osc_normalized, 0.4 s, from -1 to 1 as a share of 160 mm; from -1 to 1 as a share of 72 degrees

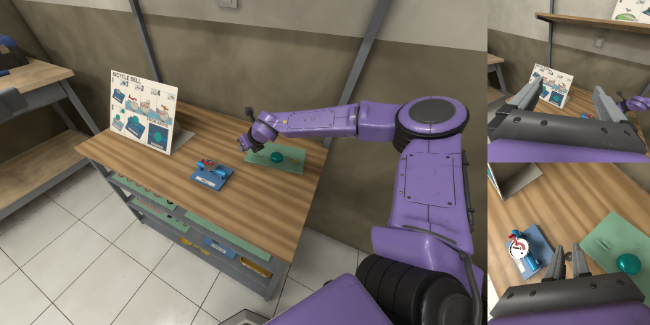R 632 -276 121, 59 10 -80, 17 -99 1, 18. L 517 199 482, 87 -49 -7, -49 -87 -3, 94. Base. Head -25 46. Camera 123 -35 611, 63 -30 -72, -43 -90 0

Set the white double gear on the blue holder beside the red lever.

[0.029, 0.558, 0.050, 0.002, -0.001, 0.127, 0.75, 0.000, 0.000, 0.000, 0.000, 0.000, 0.000, -1.00, 0.000, 0.000, 0.000, 0.000, 0.000]
